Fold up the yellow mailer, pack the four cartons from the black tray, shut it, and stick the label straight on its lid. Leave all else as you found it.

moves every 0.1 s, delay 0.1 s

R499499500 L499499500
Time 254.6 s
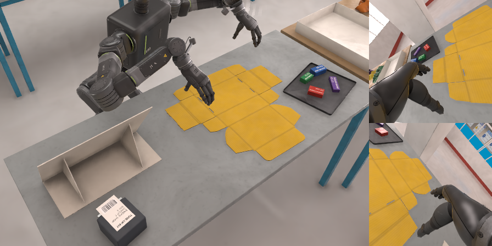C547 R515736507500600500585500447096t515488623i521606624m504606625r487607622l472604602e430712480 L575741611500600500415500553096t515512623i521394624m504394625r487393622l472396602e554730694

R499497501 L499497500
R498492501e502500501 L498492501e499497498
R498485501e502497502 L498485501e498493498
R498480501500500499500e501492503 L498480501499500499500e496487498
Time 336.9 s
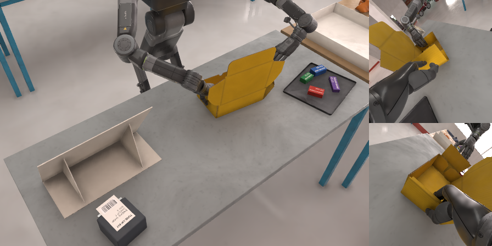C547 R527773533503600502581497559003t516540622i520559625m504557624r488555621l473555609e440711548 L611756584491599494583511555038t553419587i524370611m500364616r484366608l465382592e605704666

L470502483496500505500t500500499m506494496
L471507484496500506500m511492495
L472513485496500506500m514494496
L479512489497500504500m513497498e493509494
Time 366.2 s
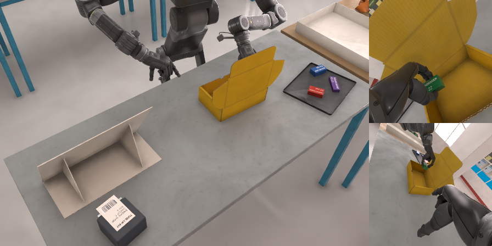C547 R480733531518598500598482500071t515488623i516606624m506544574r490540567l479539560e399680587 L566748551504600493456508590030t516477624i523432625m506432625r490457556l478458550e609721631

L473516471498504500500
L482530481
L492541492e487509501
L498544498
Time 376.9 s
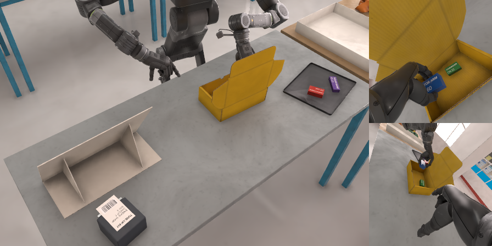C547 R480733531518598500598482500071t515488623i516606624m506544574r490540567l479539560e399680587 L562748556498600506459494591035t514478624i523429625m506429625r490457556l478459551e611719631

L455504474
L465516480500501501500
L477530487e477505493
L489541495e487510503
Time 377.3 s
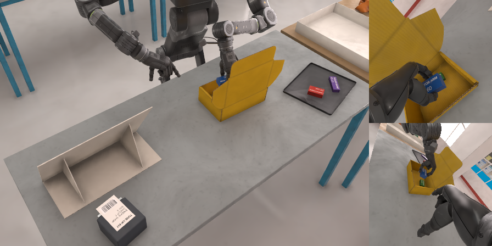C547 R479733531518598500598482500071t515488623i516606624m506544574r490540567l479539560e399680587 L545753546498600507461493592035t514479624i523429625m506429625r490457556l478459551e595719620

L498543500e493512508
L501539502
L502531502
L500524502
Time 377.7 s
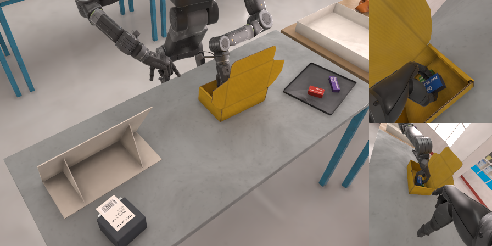C547 R480733531518598500598482500071t515488623i516606624m506544574r490540567l479539560e399680587 L543770545497600507461493592035t514479624i523429625m506429625r490457556l478459551e591723622

L500518501
L501514502i500506499m501505499
Lt502481497i500506499m501505500
hold
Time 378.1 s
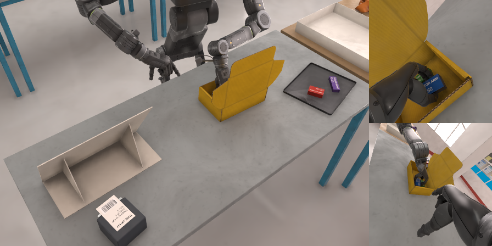C547 R479733532518598499598482500071t515488623i516606624m506544574r490540567l479539560e399680587 L543773545498600504461496592034t515481624i523431625m506432623r490457556l478459551e590725623

hold
hold
hold
Lt500489499i500503500m500502500
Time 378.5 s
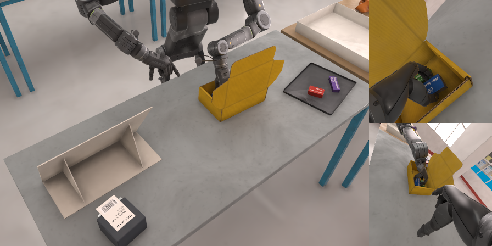C547 R479733531518598500598482500071t515488623i516606624m506544574r490540567l479539560e399680587 L542773545498600503461496592034t516482625i524432625m506433623r490457556l478459551e590725624

Lt499500500i500501500m500499500
L503509501t500501500i500499500
L503505502t500500499i500497500m500497501
L503489502t500500499i500496500m500495502
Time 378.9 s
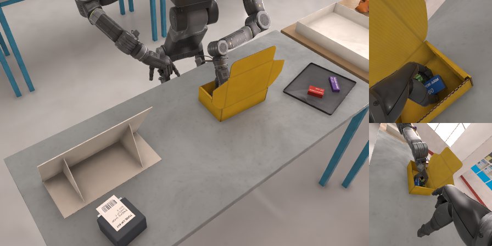C547 R479733531518598500598482500071t515488623i516606624m506544574r490540567l479539560e399680587 L542774545498600504461496592038t516486625i524432625m506435622r490457556l478459551e590725623

L503470502t500501500i500497500m500494502
L502451501t500504500i500492500m500491501r500502503l500501501e508484488
L503445503t499502500m500492501r500503504l500502505e510481487
L515452510500503500500t499500500i500494500m501494501r500503504
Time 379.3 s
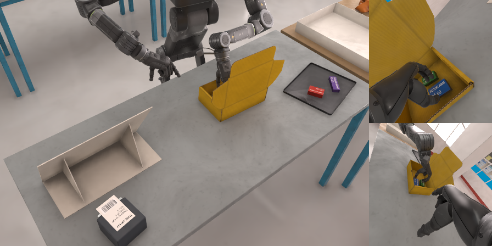C547 R480733531518598500598482500071t515488623i516606624m506544574r490540567l479539560e399680587 L543764545497600506461494592045t516487625i524427625m506427624r490458557l478459552e592722621

L529465519500507500500t499498500r500501505
L541481525500509500500m500498501r500500504l501500502
L546492528500510500500r500499503
L549497530499511500500m500499500r500500502l500500502e548496538
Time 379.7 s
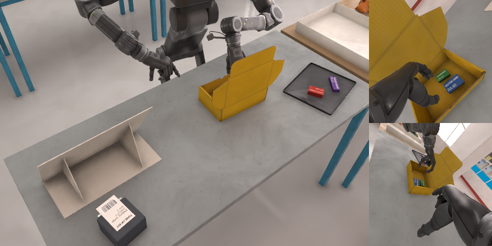C547 R480733531518598500598482500071t515488623i516606624m506544574r490540567l479539560e399680587 L555748552498600505470494595051t515486625i524421625m506421625r490460564l479461557e604718624

L549497530499511500500r500500502l500500502e547492541
L548498530499510500500e544490544
L547498530500510500500
L549498530500511500500
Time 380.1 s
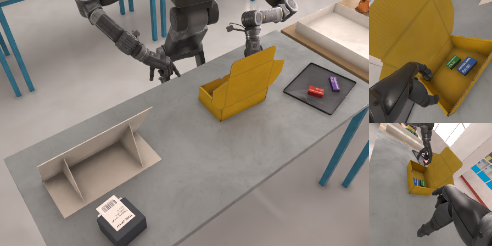C547 R480733531518598500598482500071t515488623i516606624m506544574r490540567l479539560e399681587 L575748564499600504485496599051t515486625i524421625m506420625r490460566l478461559e623716641

L549498529499511500500
L549500528499510501500
L550499526499510500500
L552500520499511500500
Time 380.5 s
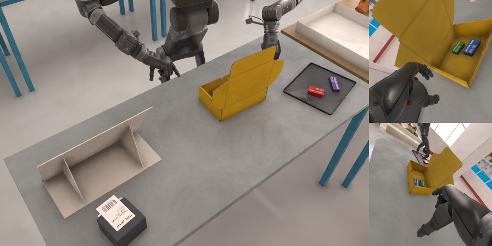C547 R480733531518598500598482500071t515488623i516606624m506544574r490540567l479539560e399681587 L593748574499600503498497600051t515486625i524421625m506420625r490460566l478461559e638708662

L553500510499511500500
L553500496500511500500
L552500485500511500500
L551501479499511500500
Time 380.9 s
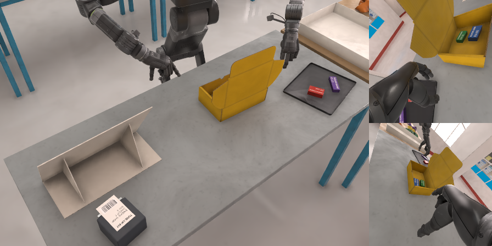C547 R480733531518598500598482500071t515488623i516606624m506544574r490540567l479539560e399681587 L617748577500600503516497599051t515486625i524421625m506420625r490460566l478461559e644699675

L552501477499510500500
L551501478499510500500
L551500478498511500500
L551502478498511499500
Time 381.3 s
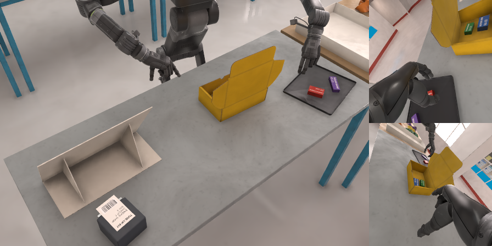C547 R480733531518598500598482500071t515488623i516606624m506544574r490540567l479539560e399681587 L638748567499600502530499595051t515486625i524421625m506420625r490460566l478461559e644698667

L549505479499510499500
L536520485499507499500
L521533492499505499500
L510527498
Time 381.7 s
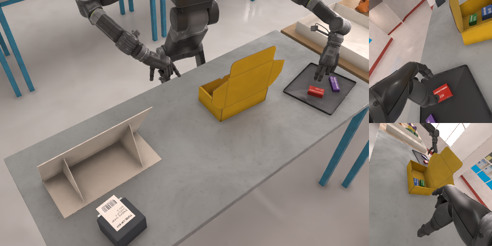C547 R480733531518598500598482500071t515488623i516606624m506544574r490540567l479539560e399681587 L654752559499600500541501591051t515486625i524421625m506420625r490460566l478461559e639699652

L504510501
hold
hold
hold
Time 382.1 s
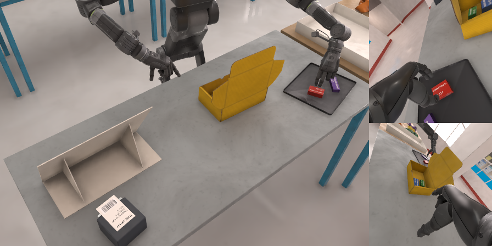C547 R480733531518598500598482500071t515488623i516606624m506544574r490540567l479539560e399680587 L657759558500600499543501590051t515486625i524421625m506420625r490460566l478461559e637701648

L500515501500499500500t500505500i500494500m500495500
L501530502
L500534502501499500500
L501526501
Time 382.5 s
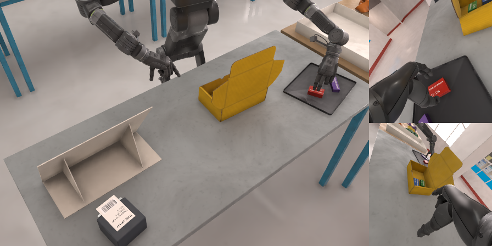C547 R480733531518598500598482500071t515488623i516606624m506544574r490540567l479539560e399681587 L657767559500600500542500591059t515490625i524416625m506416625r490460566l478461559e635703646

L500521501
L500519502
L500512502
hold
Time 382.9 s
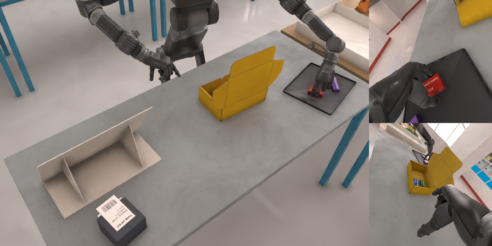C547 R480733531518598500598482500071t515488623i516606624m506544574r490540567l479539560e399681587 L657775559500600500542500591061t515491625i524415625m506415625r490460566l478461559e631706642

hold
L500499501
hold
Lt500494500i500506500m500505500
hold
Li500506500m500505500
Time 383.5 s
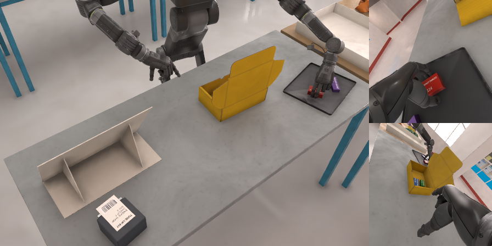C547 R480733531518598500598482500071t515488623i516606624m506544574r490540567l479539560e399681587 L657776559500600500542500591055t515488625i524418625m506418625r490460566l478461559e630707642

Lt500496500i500505500m500505500
Lt500496500i500505500m500505500
Lt500496500i500504500m500505500
Lt500496500i500504500m500505500
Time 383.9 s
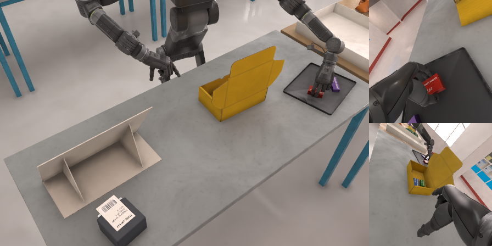C547 R480733531518598500598482500071t515488623i516606624m506544574r490540567l479539560e399681587 L657776559500600500542500591044t515483625i524425625m506424625r490460566l478461559e630707642

Lt500499500i500499500m500501500
Lt501492499i500502500m500502499r500500499
Lt501485497i499505499m500505498r500500497l500500497
Lt501482497i499508499m500508498l501500497
Lt501484497r500500497
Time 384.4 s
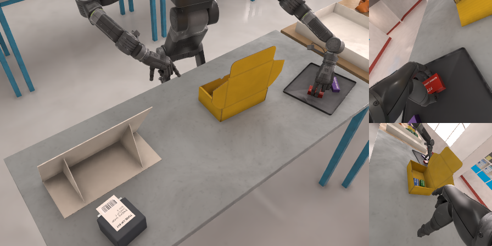C547 R480733531518598500598482500071t515488623i516606624m506544574r490540567l479539560e399681587 L657776559500600500542500591041t515481624i524425625m507425625r490460565l478461558e630707642

Lt501483497i499510499m499510498r500500497l501499498
Ll501499498
Lr500500497l500500498
Ll500500498
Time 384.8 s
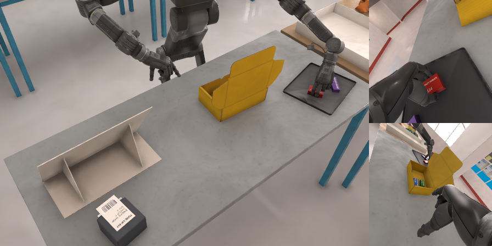C547 R480733531518598500598482500071t515488623i516606624m506544574r490540567l479539560e399681587 L657776559500600500542500591040t515481625i523426626m506426625r490460560l479460554e630707642

Lr500499497l500500498
hold
Ll500499498
Lr499499499
hold
L501499502
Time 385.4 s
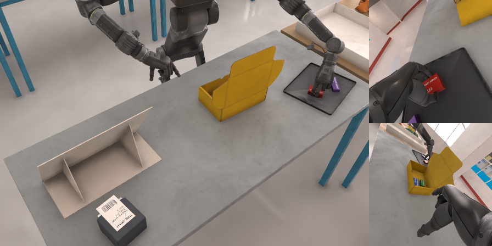C547 R480733531518598500598482500071t515488623i516606624m506544574r490540567l479539560e399681587 L657776559500600500542500591040t515481625i523426626m506426625r490459557l478459551e630707642

Lt500483496r500499499l500499500
hold
hold
L500480501e510492510
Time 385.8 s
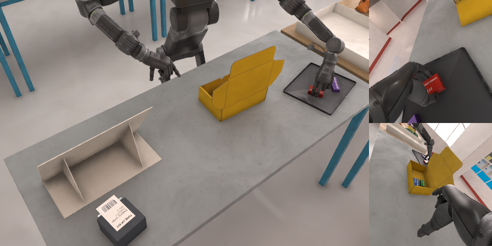C547 R480733531518598500598482500071t515488623i516606624m506544574r490540567l479539560e399681587 L657776559500600500542500591040t515481624i523426626m506426625r490458556l478458551e631707642

L500461501e517486518
L500447501499499500500e520481521
L497446502
L486452507499496500500
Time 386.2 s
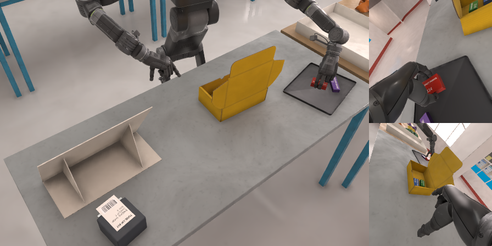C547 R480733531518598500598482500071t515488623i516606624m506544574r490540567l479539560e399680587 L657761559501600500541500591040t514481624i523427626m506426625r490458556l478458551e636702648

L472465513499492500500
L459481519499488501500
L451491522499486501500
L447497524498485501500
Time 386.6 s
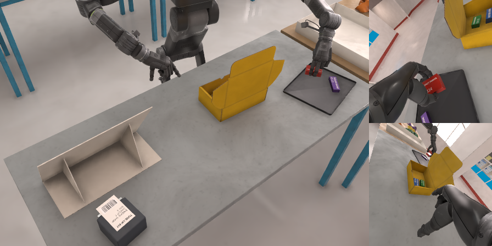C547 R480733531518598500598482500071t515488623i516606624m506544574r490540567l479539560e399680587 L645749565501600499529501596040t514481624i523427626m506426625r490458556l478458551e643698662

L447497523498485501500
L446498523498485501500
L447498522498485501500
L447498520498485501500
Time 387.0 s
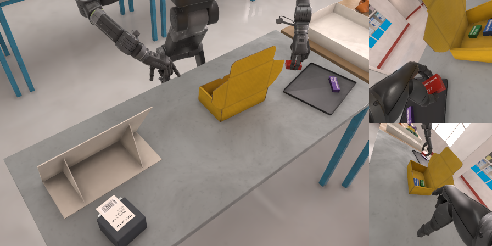C547 R480733531518598500598482500071t515488623i516606624m506544574r490540567l479539560e399680587 L624748575502600496508504600040t514481624i523427626m506426625r490458556l478458551e645697675

L447498515499484501500
L447498501499484500500
L448498487498484500500
L450499477498484500500
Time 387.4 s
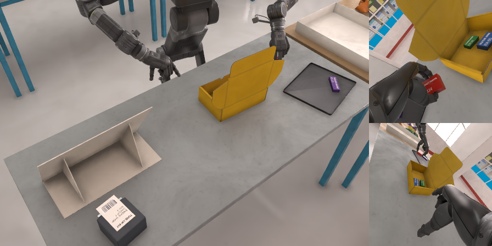C547 R480733531518598500598482500071t515488623i516606624m506544574r490540567l479539560e399680587 L602748578502600494486506599040t514481624i523427626m506426625r490458556l478458551e641705674

L451500472498484500500e466532444
L457500467499485500500
L461501462499485500500
L466502458499485500500
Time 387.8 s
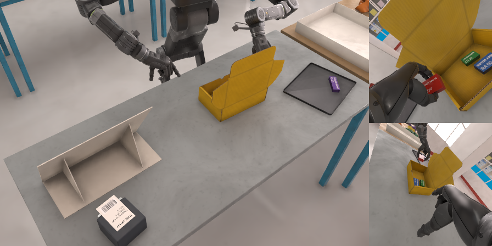C547 R480733531518598500598482500071t515488623i516606624m506544574r490540567l479539560e399680587 L583748566504600492464508593040t514481624i523427626m506426625r490458556l478458551e628718653

L471505458498485500500
L478517465498488500500
L486531477499492499500e474508484
L494541490e485510498
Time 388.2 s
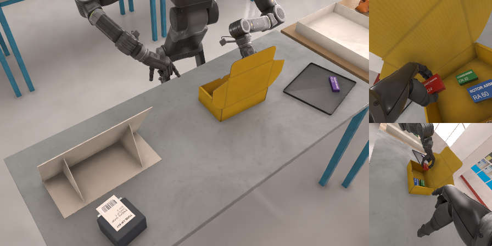C547 R479733531518598500598482500071t515488623i516606624m506544574r490540567l479539560e399680587 L571753550505600492448510585040t514481624i523427626m506426625r490458556l478458551e609723634

L500543498499499500500e492511507
L501539502e495511510
L502532502
L501525501
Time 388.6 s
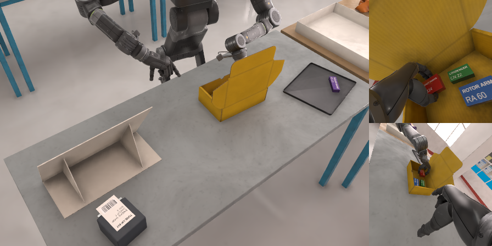C547 R480733531518598500598482500071t515488623i516606624m506544574r490540567l479539560e399680587 L570770548506599491446510583040t514481624i523427626m506426625r490458556l478458551e605727635

L500519501
L500511502
hold
hold
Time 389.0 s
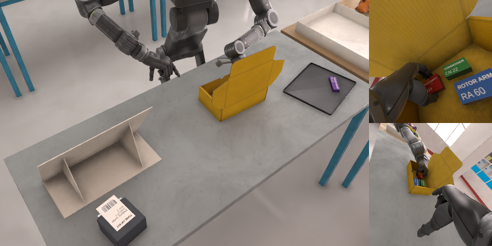C547 R480733531518598500598482500071t515488623i516606624m506544574r490540567l479539560e399681587 L570776548506599491446510583040t514481624i523427626m506426625r490458556l478458551e603730637

hold
Lt501491499i500504499m500505499
L501499501t499500500i500501500m500501500
L501498501t500501500i500499500m500499500
L501495501t500501500i500498500m500498500
L501479501t500501500i500498500m500498500
L500461500t500502500i500497500m500497500
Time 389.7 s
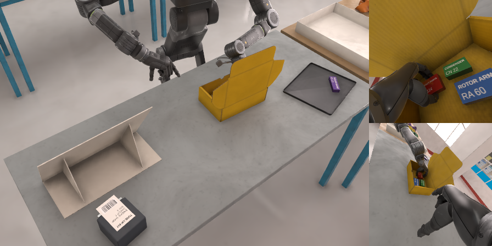C547 R480733531518598500598482500071t515488623i516606624m506544574r490540567l479539560e399681587 L570776549506599491446510583044t514483624i523425626m506424626r490458556l478458551e603729637

L500449500t500504500i500496500m500496500r500500503l501502502e509485488
L502447504t501503500r500501504l500501503e510484488
L510453515500497500500r500503504l501502505e513488497
L518465528501493501500m500500499r500501505l500501504e516495508
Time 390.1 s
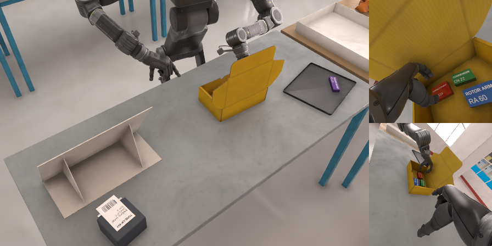C547 R480733531518598500598482500071t515488623i516606624m506544574r490540567l479539560e399680587 L571758549506599491446511583051t514486624i523421626m506420626r490458559l478459553e607725634

L525479540501490501500r500500504e519500520
L530491545501488501500r500499503l500500502e520504528
L536497543501487501500r500500502e522503533
L541499538501488502500r500500502l500500502e523499533
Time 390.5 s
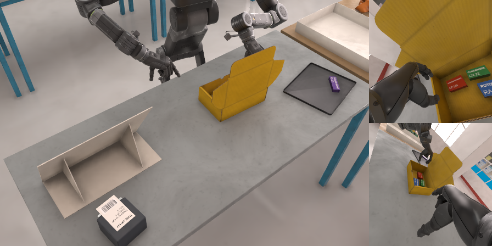C547 R480733531518598500598482500071t515488623i516606624m506544574r490540567l479539560e399680587 L580748563506600492436510576051t515487624i523420626m506420625r490459564l478460557e615724641

L546499533501488502500
L549500528501488501500
L551500523501487501500l501501501
L553500517501487501500
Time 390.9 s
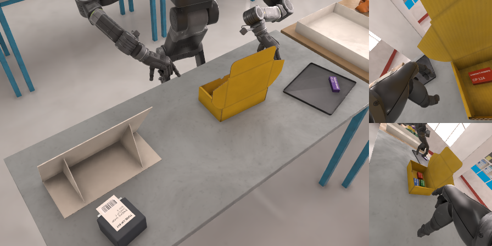C547 R480733531518598500598482500071t515488623i516606624m506544574r490540567l479539560e399681587 L595747575504600493425508566052t515487624i523420626m506420625r490459566l478460559e624723655

L554500508501488501500e517486519
L556501501501488501500
L556500496501488501500
L557500495501488501500
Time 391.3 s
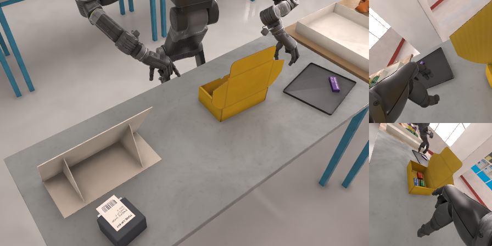C547 R480733531518598500598482500071t515488623i516606624m506544574r490540567l479539560e399680587 L620748580504600496413505549052t515487624i523420626m506420625r490459566l479461560e631718664

L556500495501488501500
L557500496500488501500
L556500496500488500500e506490494
L557500495500488500500e505489490
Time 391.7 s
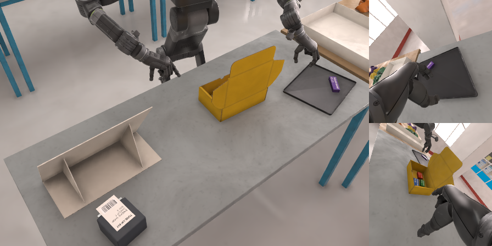C547 R480733531518598500598482500071t515488623i516606624m506544574r490540567l479539560e399680587 L643748577502600498406502534052t515487624i523420626m506420625r490459566l479461560e634715664

L555500495500488501500e503490486
L555500495500488501500e502490483
L555501495501488500500
L553505495501489500500
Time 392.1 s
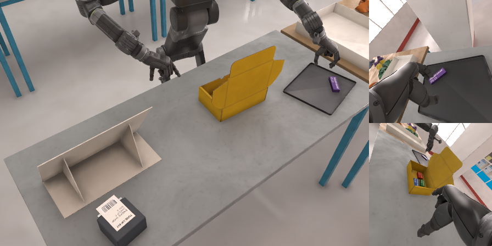C547 R480733531518598500598482500071t515488623i516606624m506544574r490540567l479539560e399680587 L666749575500600499401500517052t515487624i523420626m506420625r490459566l479461560e635710659

L539519497500491500500
L524532499
L510526500500498499500
L503511500
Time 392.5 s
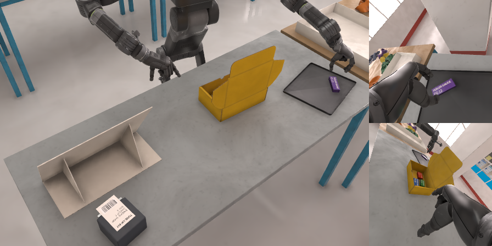C547 R480733531518598500598482500071t515488623i516606624m506544574r490540567l479539560e399680587 L683756573499600500400499505052t515487624i523420626m506420625r490459566l479461560e634709650

hold
hold
hold
hold
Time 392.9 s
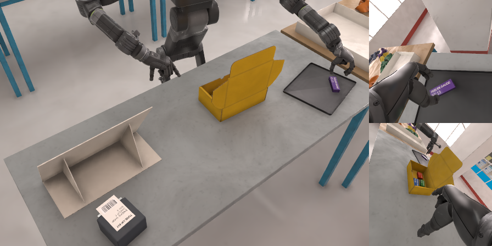C547 R480733531518598500598482500071t515488623i516606624m506544574r490540567l479539560e399680587 L684759573500600500400500504052t515487624i523420626m506420625r490459566l479461560e633709649

L502515501500502500500t500499500
L504529501500503500500t500494500i500503500m500502500l500500499
L503533501500503500500t500498500i500501500m500501500l500499500
L502525500499502500500t500494500i500504500m500503500l500500499
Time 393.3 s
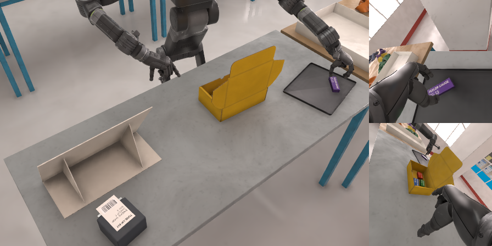C547 R480733531518598500598482500071t515488623i516606624m506544574r490540567l479539560e399680587 L685765573500600501400500506049t515485624i523421626m506421625r490459566l479461560e631711649

L501522501t500502500i500500499m500500501l500500501
L500519501t500502500i500499500
L499513501m500499500
hold
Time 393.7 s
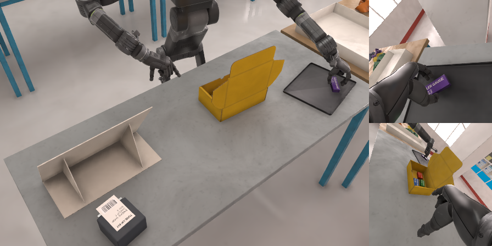C547 R480733531518598500598482500071t515488623i516606624m506544574r490540567l479539560e399680587 L685774572500600500400500508046t515483624i523423625m506422626r490459566l479461560e629713647

Ll500500499
hold
hold
Lt500495500i500505500m500505500
hold
